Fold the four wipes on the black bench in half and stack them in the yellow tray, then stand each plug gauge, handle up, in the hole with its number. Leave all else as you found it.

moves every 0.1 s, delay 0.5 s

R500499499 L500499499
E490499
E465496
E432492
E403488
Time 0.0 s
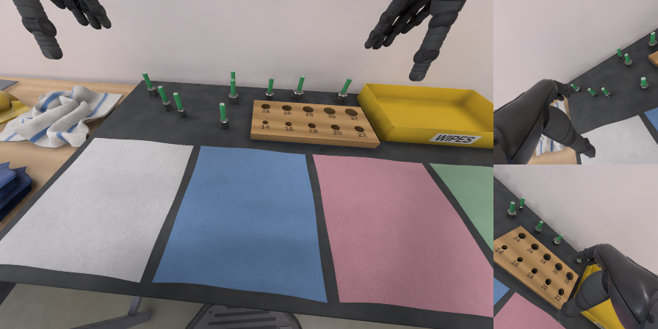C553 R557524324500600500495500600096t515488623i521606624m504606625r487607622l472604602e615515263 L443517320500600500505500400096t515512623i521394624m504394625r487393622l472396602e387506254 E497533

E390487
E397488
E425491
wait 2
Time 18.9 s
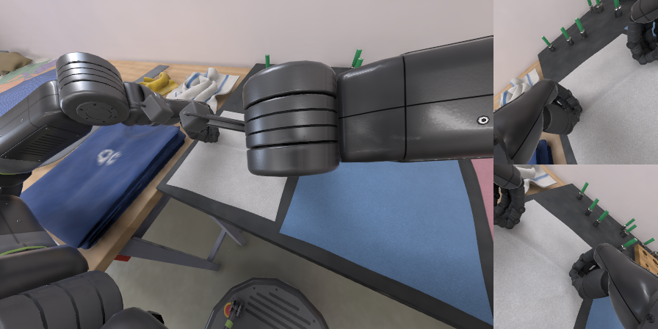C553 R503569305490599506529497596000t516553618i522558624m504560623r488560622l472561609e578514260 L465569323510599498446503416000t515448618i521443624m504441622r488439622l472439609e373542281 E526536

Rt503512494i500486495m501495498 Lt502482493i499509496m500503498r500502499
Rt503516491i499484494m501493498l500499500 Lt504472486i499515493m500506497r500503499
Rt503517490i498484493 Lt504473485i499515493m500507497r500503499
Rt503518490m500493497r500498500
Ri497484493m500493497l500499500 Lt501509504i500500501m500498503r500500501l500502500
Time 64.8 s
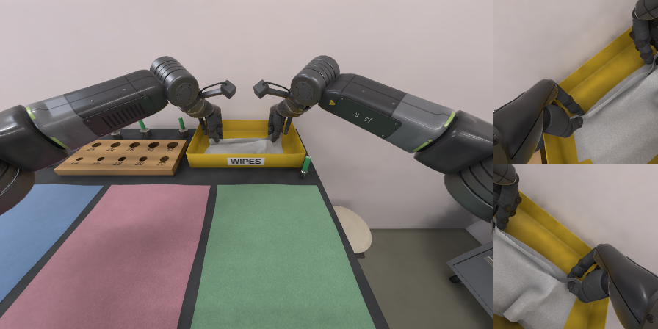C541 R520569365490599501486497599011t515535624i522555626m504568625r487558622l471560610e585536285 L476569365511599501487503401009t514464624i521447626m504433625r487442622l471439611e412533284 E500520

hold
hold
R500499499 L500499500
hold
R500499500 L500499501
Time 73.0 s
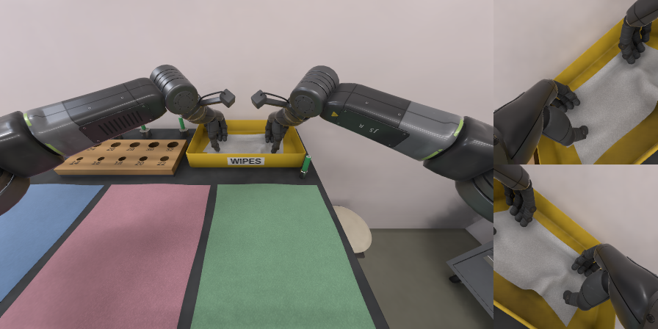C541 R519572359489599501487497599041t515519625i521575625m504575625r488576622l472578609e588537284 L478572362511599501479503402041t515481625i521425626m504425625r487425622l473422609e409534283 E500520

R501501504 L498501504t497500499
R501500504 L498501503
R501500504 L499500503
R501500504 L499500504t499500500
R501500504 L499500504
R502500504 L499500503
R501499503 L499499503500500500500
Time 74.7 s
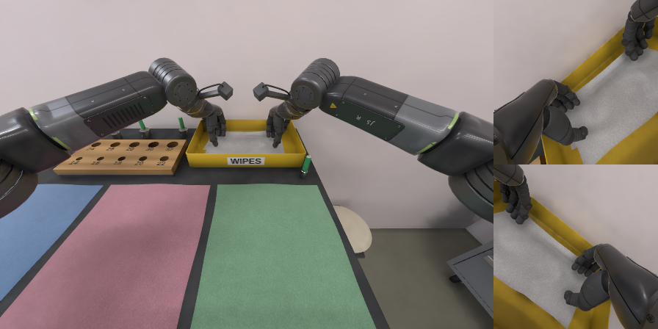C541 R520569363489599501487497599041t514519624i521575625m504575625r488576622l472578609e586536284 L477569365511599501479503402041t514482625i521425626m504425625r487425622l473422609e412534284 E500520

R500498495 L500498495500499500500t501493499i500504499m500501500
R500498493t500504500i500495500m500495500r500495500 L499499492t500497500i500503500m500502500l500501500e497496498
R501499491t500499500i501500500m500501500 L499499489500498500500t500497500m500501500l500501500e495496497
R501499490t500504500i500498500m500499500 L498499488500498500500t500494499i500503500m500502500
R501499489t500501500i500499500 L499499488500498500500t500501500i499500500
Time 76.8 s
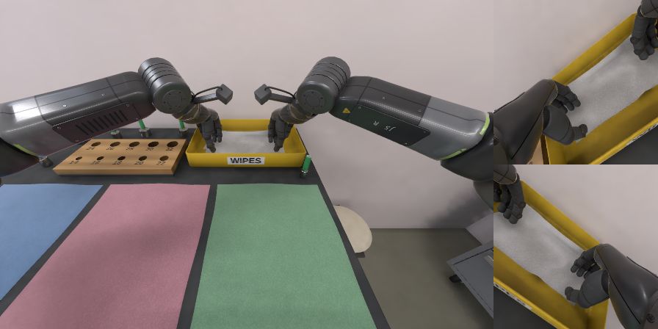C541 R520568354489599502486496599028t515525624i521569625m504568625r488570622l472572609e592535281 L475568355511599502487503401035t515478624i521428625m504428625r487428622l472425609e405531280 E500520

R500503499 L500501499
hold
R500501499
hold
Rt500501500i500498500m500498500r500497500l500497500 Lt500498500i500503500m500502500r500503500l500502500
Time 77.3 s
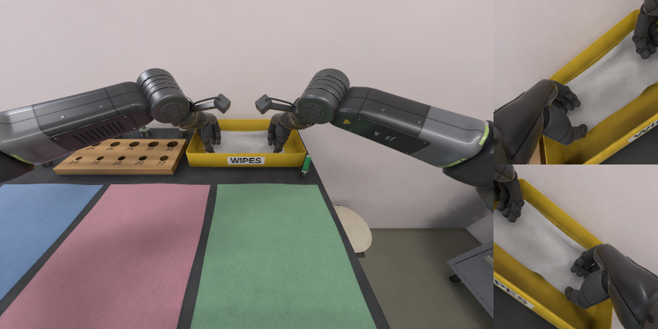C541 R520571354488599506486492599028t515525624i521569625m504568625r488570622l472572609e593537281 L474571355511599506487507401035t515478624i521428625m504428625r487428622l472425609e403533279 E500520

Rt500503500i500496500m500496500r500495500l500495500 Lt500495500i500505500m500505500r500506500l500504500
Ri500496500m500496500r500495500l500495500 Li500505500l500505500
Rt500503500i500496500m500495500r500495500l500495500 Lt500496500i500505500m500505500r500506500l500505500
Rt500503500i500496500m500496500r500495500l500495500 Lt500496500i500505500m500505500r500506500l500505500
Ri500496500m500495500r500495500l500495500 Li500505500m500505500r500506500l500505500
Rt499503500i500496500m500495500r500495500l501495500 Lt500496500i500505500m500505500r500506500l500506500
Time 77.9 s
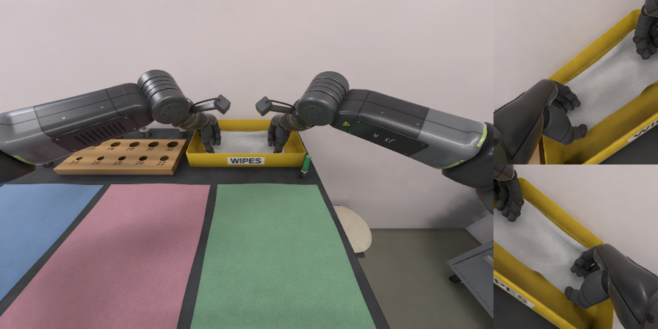C541 R520572354488599506486493599027t515526624i521568625m504568625r488569622l472571609e593537281 L474571355511599506487507401034t515478624i521429625m504428625r487428622l472426609e403533279 E500520

Ri500495500m500495500r500495500l501495500 Lt500496500i500506500m500505500r500506500l500506500
Rt499503500i500495500m500495500r500495500l500495500 Lt500496500i500506500m500505500r500506500l500506500
Rt500503500i500495500m500495500r500495500l500495500 Lt500496500i500506500m500505500r500506500l500506500
Rt500504500i500495500m500495500r500495500l500495500 Lt500496500i500506500m500505500r500506500l500506500
Rt500504500i500495500m500495500r500495500l500495500 Lt500496500i500506499m500505500r500506499l501506500
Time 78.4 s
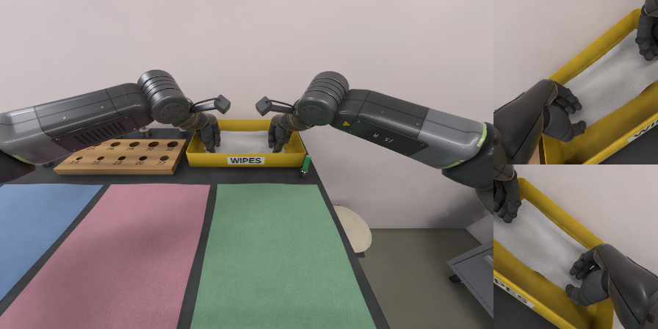C541 R520572354488599506486493599015t516530624i521561625m504560625r488560622l472562609e593537281 L474571355511599506487507401018t515471624i521438626m504437625r487439622l472435609e403533279 E500520

Rt500504500i500494499m500495500r500495500l500495500 Lt500496500i500507499m500505500r500506499l501506500
Rt500505500i500494499m500495500r500496500l500496500 Lt500495500i500506499m500505500l500506500
Rt499506500m500495500 Lt500494500m500505500
Rt500506500 Lm500505500
Rt500505499m500499499 Lt500492498i499505498m500501499
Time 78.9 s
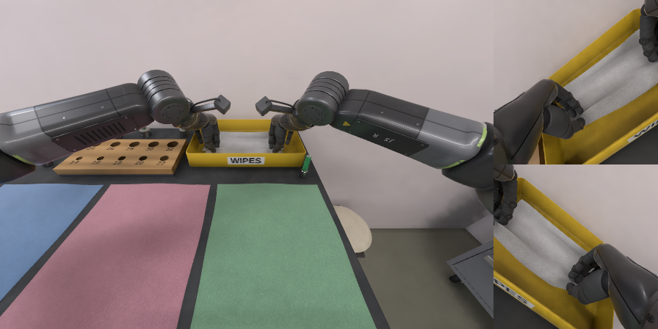C541 R520572354488599506486492599005t515534624i521555626m504553625r488553622l472555609e593537281 L474571355511599506487507401005t515465624i521446626m504444625r487448622l472443610e403533279 E500520

Rt500510497i500495498m500496498 Lt500487496i499508497m500503498
Rt501513496i499493498 Lt501485495i499508497
Rm501495498
hold
hold
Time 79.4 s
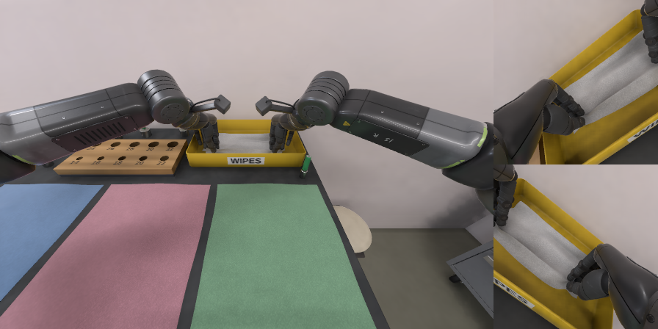C541 R520572354488599506486492599000t515536626i521550625m504549626r488547622l472549609e593537281 L474571355511599506487507401000t515465626i522450626m504450626r487453621l472451610e403533279 E500520

hold
R500501499502501500500 L499501499503500500500
R501501498505501500500 L499500498506500500500
R501501497508501500500 L499500497509500500500
R501501497509500501500 L500500497509500499500
R501501498509500501500 L500500497509500499500e492502495
R501501498508500501500 L500500498508500499500
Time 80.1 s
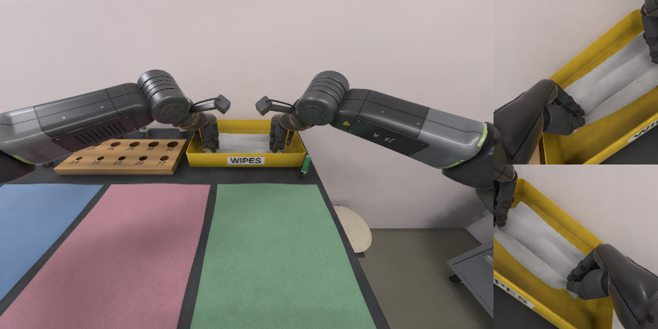C541 R520572354488599506486492599000t515536625i521549625m504548626r488547622l472549609e593537281 L474571355511599506487507401000t515464626i522450625m504450625r487453621l472451610e403533279 E500520

R499501499505500500500t500509497i500498499m500500499r500503500l500503500 L500501498506500499500t500489497i499503499m500500499r500496501l500497500
R499502501t500507498i500501500m500502499r500504500l500504500 L500501500t500492498i499500500m500499500r500495500l499495500
R499501503501500500500t500499499i500509500m500511500r500513501l500509500 L500501502t500501499i499490501m500492500r500487501l500489500
R499501504t500504499i500508502m500505500r500505500l500504500 L501501504t500496499i500494501m500497500r500495500l500495500
R499500504t500497499i500511499m500508500r500507500l501506500 L501500504t500502499i500490499m500493500r500493500l501494499
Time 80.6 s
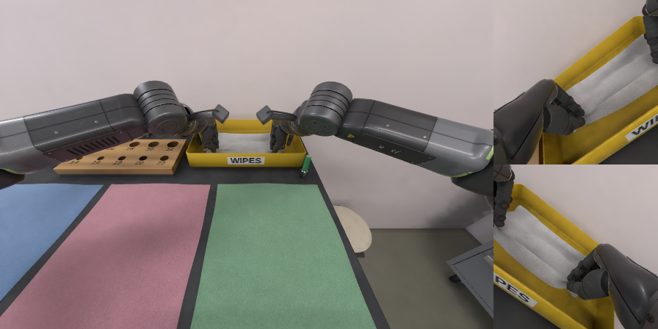C541 R520572354487597519487479597000t515536625i521549625m504548626r488547622l472549609e597539279 L474571355513597520487521403000t515464626i522451625m504450625r487453621l472451610e398534277 E500520

R500499504t500498500i500504499m500502500r500501499l500504500 L500499503t499500500i500496499m500499500r500500499l501499500
R500499504t500491500i500506499m500507500r500507500l500507500 L500498503t499507500i500490500m500494500r500494500l500493500
R499498504t499493500i500501500m500502500r500503500l500504500 L501498504t499504500i500498500m500499500r500498500l500497500
R499499503t499488500i500506500m500507500r500507500l500508500 L501498504t500510500i500495500m500494500r500493500l500493500
R499499503t499492500i500502500m500503500r500503500l500504500 L501498504t500506500i500500499m500498500r500499500l500498500
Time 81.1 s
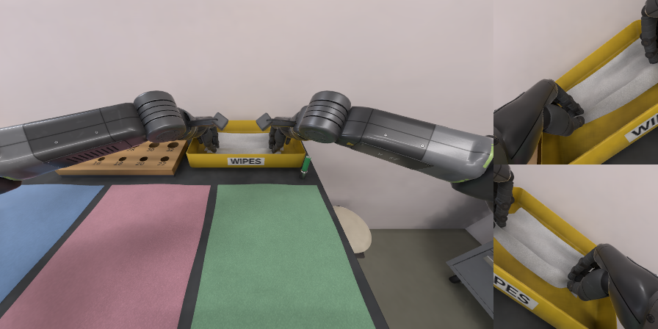C541 R520572355487597523487476596002t515538624i521555626m504556625r487557622l472556609e597540279 L474572356513596523487525404001t515462624i521447626m504445625r487443622l472443610e398535277 E500520

R500499503t500487500i500507500m500507500r500507500l500508500 L500498503t500511499i500494499m500493500r500494500l500494500
R500499504t500491500i500504500m500503500r500503500l500503500 L500499503t500507500i500498500m500498500r500498500l500498500
R500499504t500486500i500508500m500508500r500508500l500507500 L500499504t500511499i500493500m500493500r500493500l500493500
R500499504t500490501i500504500m500504500r500504500l500504500 L501499504i500496500m500496500l500496500
R499499504t500486500i500508500m500508500r500508500l500508500 L501499504t500512500i500491500m500491500r500491500l500491500
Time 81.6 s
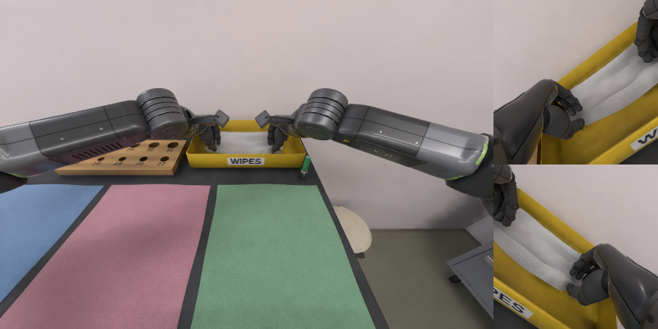C541 R520572358487597523487476596019t515529624i521563625m504563625r487564622l472566609e596539280 L474571359513596523487525404016t515469624i521438626m504438625r487437621l472435609e399535278 E500520

R500500503t500488500i500506500m500506500r500506500l500507500 L501499503t501513500i500491500m500491500r500491500l500491500
Ri500505500m500505500l500505500 L500499502
R500501500
Rt499496501 Lt500504501
Rt499497501
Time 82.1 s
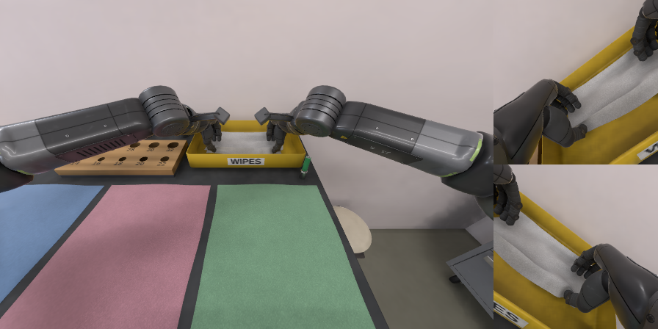C541 R519571360487597522487476596038t515518623i521571625m504571625r487572622l472574609e595539281 L474571361513596523487525404033t515480623i521431625m504431625r487431622l472429609e400535279 E500520

Rt499499501 Lt499501501
R500502500499500500500t499499501 L500502499498500501500t499500501
R500503500496500500500t499500501 L500503500495500501500t499500501
R500504501493499499500t499501501 L500503502493500501500t499500501
R500505502492500499500 L500504502492500501500t499500501
R500505502492500499500t499501500 L500504502491500501500t499499500e511496505
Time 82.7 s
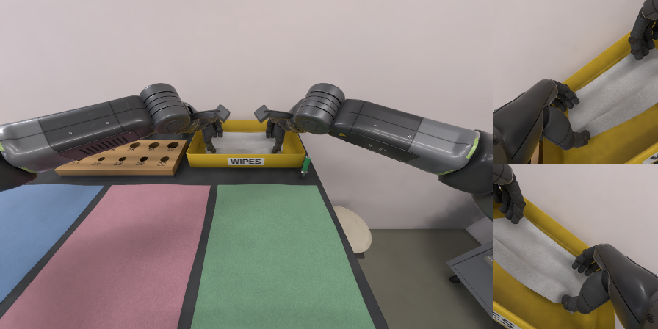C541 R519571361487597522487476596052t515511624i521578625m504578625r487578622l472580609e594539281 L475570362513596523487525404051t516489624i521422625m504422625r487422622l472420609e401535279 E500520

R500505502492500499500t499502500 L500504501492500501500t499498500
R500504501493500499500 L500504501493500501500
R500504500496500499500t499502500 L500503500496500501500t499498500
R500503499498500499500t500501499r500498500l500497500 L500502499498500501500t500499500m500501500r500503500l500503500
R501503498t501506499i500498500m500498500r500494500l500494500 L500502498t500494500i500503500m500502500r500506500l500506500
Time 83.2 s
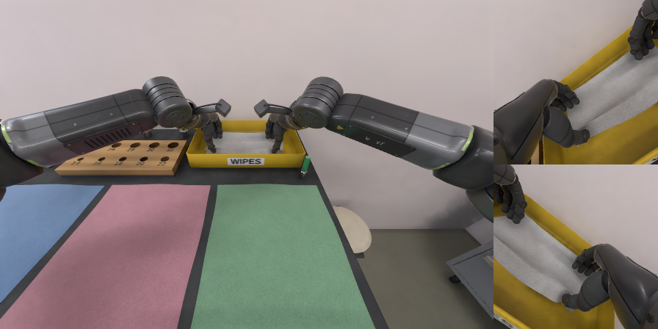C541 R519571361487598513487485598050t515513625i521578625m504578625r487578622l472580609e591538283 L475571362512598513487515402050t515487625i521422625m504422625r487422622l472420609e405534281 E500520

R501502497t501510499i500495500m500497500 L499502497t500498500i500502500r500502500l500501500
R501502497m500497499l500496500 L499502497500500500500i500501500r500503500l500503500
R501501497t500508499i500496499m500497499r500497500l500497500 L499502497t500494499i500503500m500502500r500504500l500504500
R501501497t500506499i500496499m500496499r500496500l500496500 L499502496t500498500i500502500m500502500r500502500l500501500
R501501497 Lt500495500i500505500m500505500r500503500l500502500
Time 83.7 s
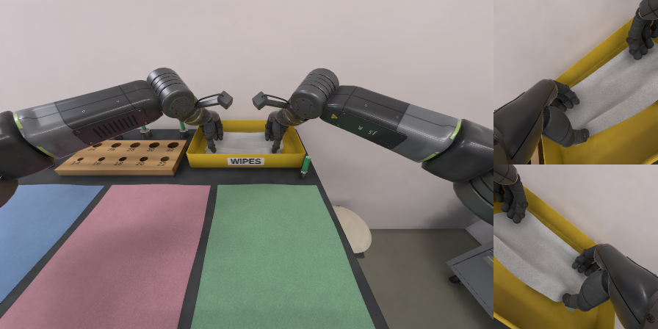C541 R519572361489599504486494599048t515514624i521578625m504578625r487577622l472579609e588538284 L475572362511599504486506401048t515485625i521422625m504423625r487423622l472422609e407533282 E500520

R501501497t500503500i500497500m500497500r500497500l500497500 L499501496t500496500i500504500m500505500
R500500496t500503500m500497500r500498500 Lt500496500i500505500m500505500r500503500l501504500
R500500496i500498500r500498500l500498500 L499501496t500496500m500504500
Rt499502500i500497500m500497500r500498500l500497500 Lt500499500i500501500m500501500r500504500l500505500
Rr500498500 Lt500494499i500503499m500502499r500505500l500505500
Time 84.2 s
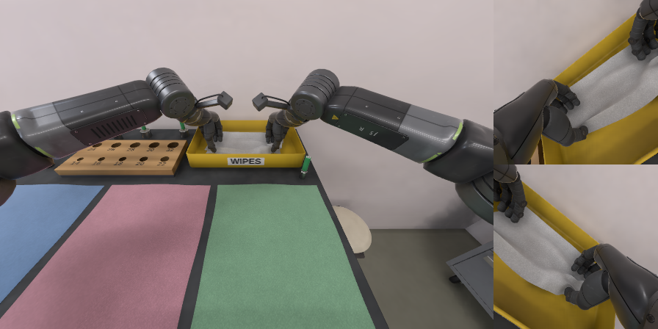C541 R519573360489599504486494599032t516525623i521571624m504573625r487570622l472572609e589538284 L475572361511599504486505401039t515481624i521426625m504425625r487429622l472426609e407533282 E500520

R500500499502500500500t500502500i500498500m500498500r500497500l501497500 L500501498502500500500t500492498i500505499m500503499r500505500l500505500
R501499498505500501500t500502500i500498500m500498500 L500500498505500500500
R501499497508500501500t500502500i500498500m500498500r500498500l500498500e509501496 L500499497508500499500r500502500
R501498497509500501500t500502500i500498500m500498500r500498500 L499498497509500499500t500498500m500502500r500502500l500502500
R500498497509500501500m500498500r500498500l500498500 L499497497509500498500t500500501m500501500
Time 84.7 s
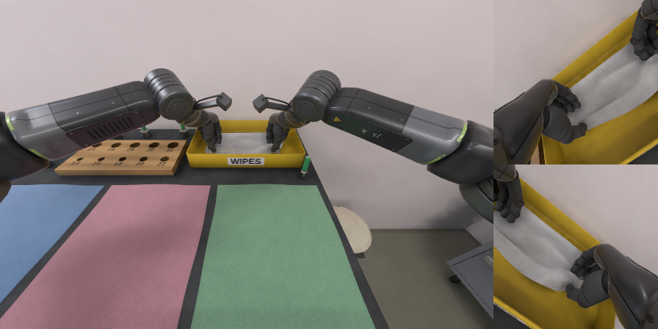C541 R520573359489599504486494599023t516530623i521567624m504569624r487566622l472568609e590538283 L474572360511599504486506401028t516475624i521432625m504432625r487432622l473431609e406533281 E500520

R500497497510500502500t499499500r500498500l500498500 L500497498510500499500t500501501
R500497497508500502500t499498501r500498500l500498500 L500497498508500499500t500502501r500502500l500501500
R500498498505500501500t499497501 L501498497i500500501l500502500e497500498
Rt500497501i500501501m500500501 Lt500502501e500497499
Rr500499500l500499500 Lt499505501i500496501m500497501r500493500l500493500
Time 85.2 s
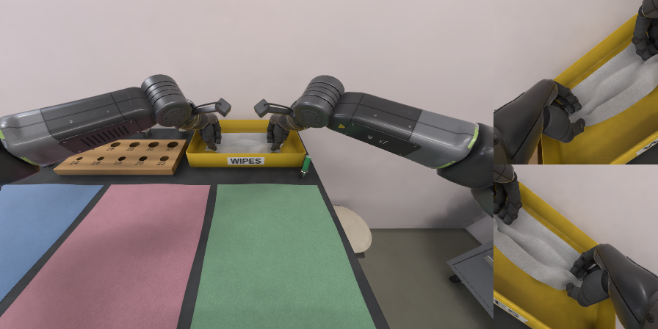C541 R520572358488598514487484598017t516533623i521564624m504565624r487562622l472565609e594537281 L474571359512598514487516402016t516467622i521437624m504435625r487438622l472436609e402534279 E500520

Ll501493500
Ri500499500m500499500r500498500l500498500 Li500497500r500493500l500493500
Lt500502500
R500500499 Lt500502500
L500500500501500500500
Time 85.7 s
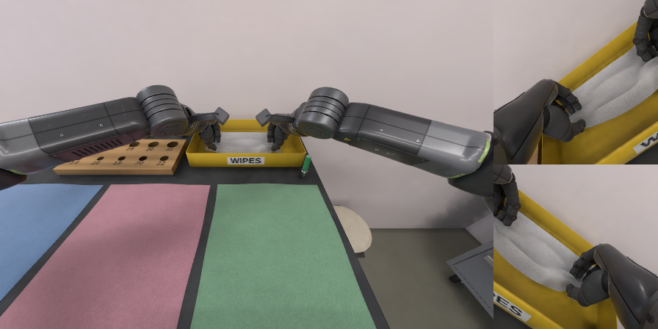C541 R520571358486596523487475596019t515530624i521564625m504564625r487560622l472562609e596538280 L474571359513597522487524404019t515470624i521436625m504435625r487440622l472438609e400534277 E500520

Lt500503500
hold
hold
R500500499 Lt500502501
Lt500506501i500496500m500497500r500497500l500497500
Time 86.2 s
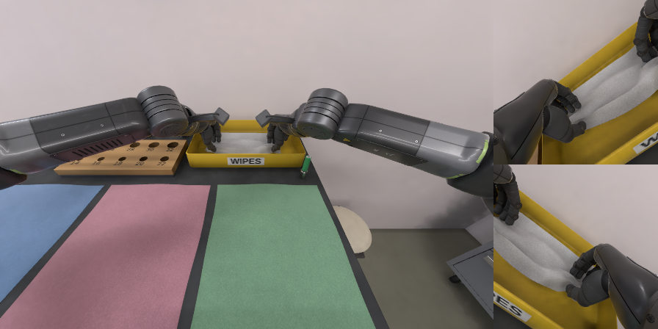C541 R520572358486596523487475596018t515530624i521563625m504563625r487558622l472560609e596539280 L474571359513597522487524404025t515472624i521433625m504433625r487432622l472430610e400534278 E500520

R500499500t500497501i500502500m500502500r500504500l500504500 L500498499t500509501i500495500m500495500r500495500l500495500
R501497500499500500500t500493501i500506500m500506500r500509500l500509500 L500497499499500500500t500509501
R501494501t499491501i500508500m500508500l499512500 L501495500t500508501
R501491501499500500500t499491500i500507500m500507500r500510500l501510500 L501493500498500500500t500506500
R501489501499500500500r500507500l501506500 L502490500
R501488501499500499500t500498500 L502489499499500500500t500498500
R501489501498500499500 L502490500499500500500t500496500
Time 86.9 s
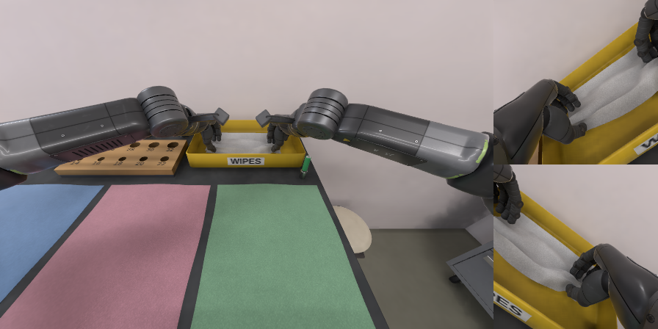C541 R520571358486596522487476596022t516529624i521566625m504566625r487562622l472564610e596539280 L474570359513597523487524404035t515478625i521428625m504428625r487428622l472426610e400534278 E500520

R501490501t500501500 L502491500498500500500t500496500
R501491501498500500500 L501491501
R502489501t500498500i500503500m500503500r500503500l500504500 L501490500498500500500t500501500i500497500m500497500r500497500l500497500
R502484499498500500500t500492500i500508500m500508500r500509500l500508500 L500485498498500500500t500507500i500491500m500491500r500492500l500492500
R501479497497500500500t500487500i500512500m500512500r500513500l500513500 L500479496497500500500t500512500i500487500m500487500r500488500l500488500
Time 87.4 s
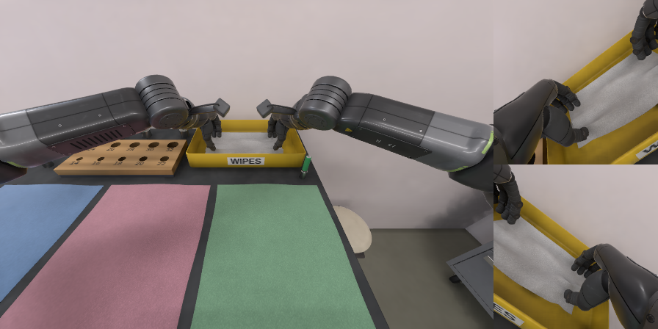C541 R520568359487597521487478597037t515520624i521573625m504573625r487572622l473574610e595537280 L475567359513597520487522403040t515482625i521428625m504428625r487427622l472425610e401532278 E500520

R501476495497500499500 L499475495497500500500
R501476495497500499500 L499476495497500500500
R502476495497500499500 L499477495497500501500i500499500
R501476496497500500500 L498477496497500501500l500499500e507486499
R501476495497500500500 L498476496497500501500e508488500
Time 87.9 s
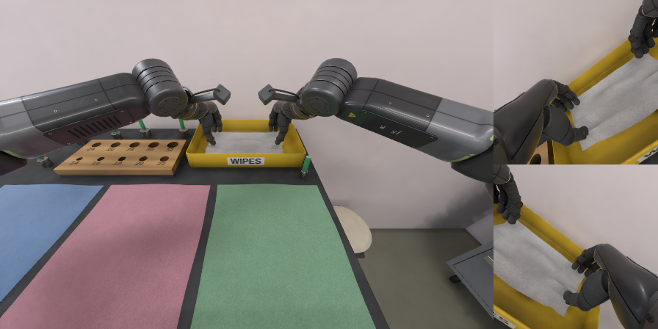C541 R521562359487598517487481597047t515516624i521578625m504578625r487579622l473581610e594534280 L475562359513598517487519403047t515484625i521422626m504422626r487421622l472419610e403530278 E500520

R501477495497500500500 L498476495497500500500e507489500
R501479496497500499500 L500480495497500500500l500499499
R501485497 L499485496
R500492498 L500492498l500498499
Ll500497499
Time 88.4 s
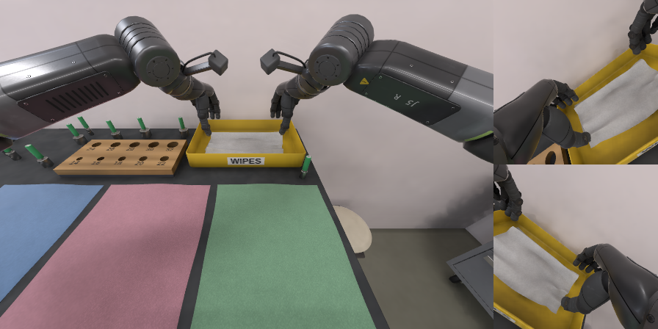C541 R521551357488599512487486598062t515508624i521585625m504585625r487586622l473589609e591528280 L474551357512599512487513402063t515492625i521414626m504414625r487414622l472411609e405525278 E500520

L500498499l500498499
Ll499498499
Ll499497499
hold
Ll499496499
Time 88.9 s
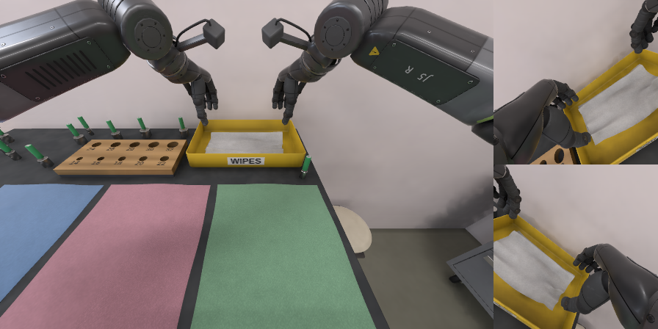C541 R522544356489599508486490599062t515508624i521585625m504585625r487586622l473589609e589524280 L474544356512599509487510401063t515492625i521415626m504414625r487414622l473413610e407521277 E500520

R501498499 Ll499498499
Ll499497499
Ll500500499
Ll501501500
hold
hold
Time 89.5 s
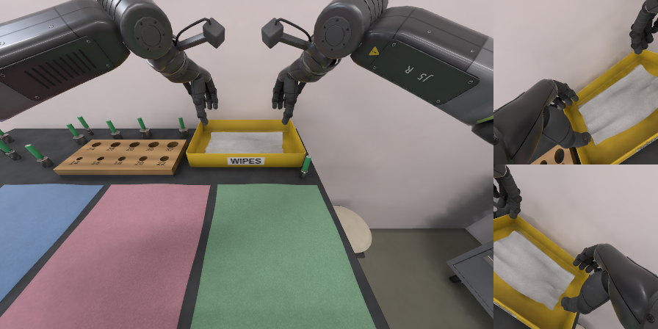C541 R522544356489599509486490599062t515508624i521585625m504585625r487586622l473589609e589524280 L474544356512599509487510401063t515492625i521415626m504414625r487414622l472412610e407521277 E500520

R500499492t500498500i500503500m500503500r500503500l500502499 L500499492499500500500t500502500i500497500m500498500r500497500l500499500
R500500484499500500500 L501500484l500499500
R499499474r500502500 L501499474499500500500i500498500
R499500467499500500500 L502499467499500500500l500499500
R499500463499500500500 L502500463e487496490
R499501462498500500500e514496490 L502501463498500501500l500499500e487495489
R498500463 L501501464e489495490
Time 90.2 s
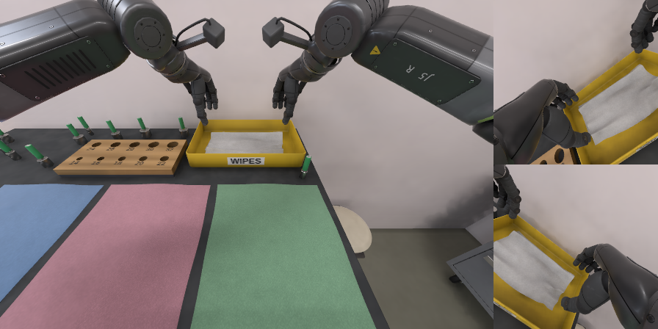C541 R522544355489599508487490599065t515507624i521587625m504587625r487588622l473588609e590524279 L474544354512599508487509401065t515493625i521413626m504413625r487413622l473411609e406521276 E500520

R498500463498500500500 L502500463498500500500
R499501463 L502500463498500500500
R499501464498499500500 L502500463
R499500464498499500500 L501500464
R498500463 L501501463498500500500e491496490
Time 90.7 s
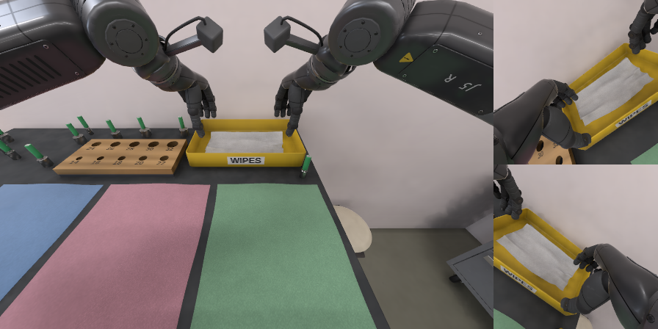C541 R522544341489599507487491599067t515506624i521588625m504588625r487589622l473587610e596523275 L475545341512599507487508401067t515494625i521412626m504412625r487412622l472410609e400519272 E500520

R499500463498500500500 L502500463e493494490
R499501463 L502500463498500501500
R499500463498500500500e505492491 L502500463498501501500
R498501464498500499500e503492493 L502500465
R499500470e503495495 L501500470498500500500
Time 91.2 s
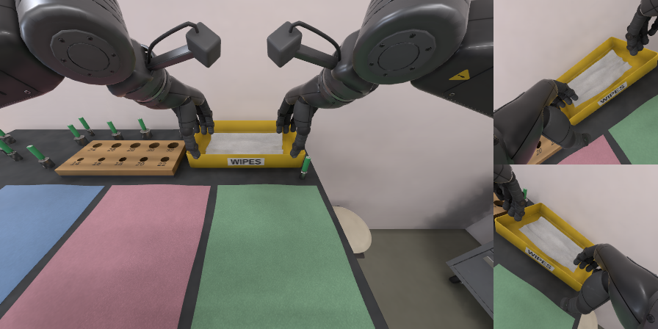C541 R521546324488599505486494599067t515506624i521588625m504588625r487589622l473587610e602522271 L475546324511599505487506401067t515494625i521412626m504412625r487412622l473410609e395519268 E500520

R499500478e503498497 L501499477
R500500488499500500500 L500500487
R500499495
hold
hold
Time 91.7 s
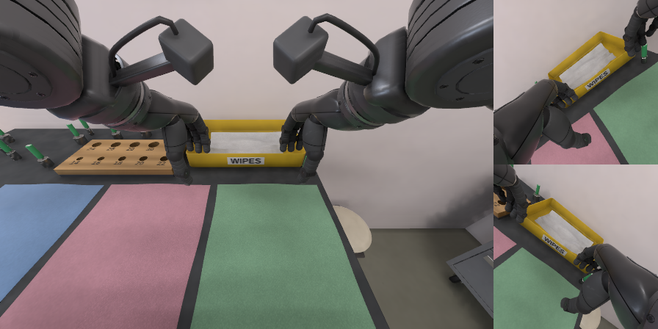C541 R520546306489599502487496599067t515506624i521588625m504588625r487589622l473587610e605519267 L476546306511599502487504401067t515494625i521412626m504412625r487412622l473410609e391515263 E500520

hold
hold
B500504500
B499512500
B497522500
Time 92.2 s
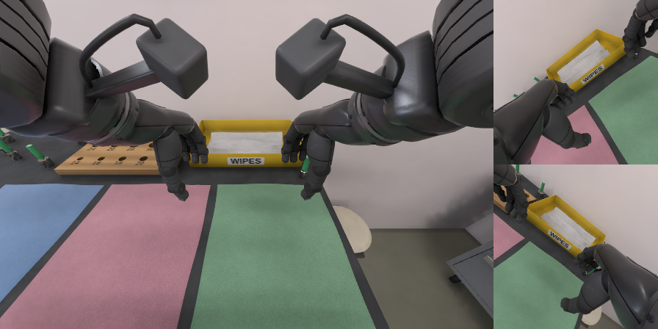C541 R520546300489599501487497599067t515506624i521588625m504588625r487589622l473587610e605518266 L476546300511599501487503401067t515494625i521412626m504412625r487412622l473410609e391514262 E500520

B496531500
B496540500
B495547499
B494554499
B493559499
B493565499
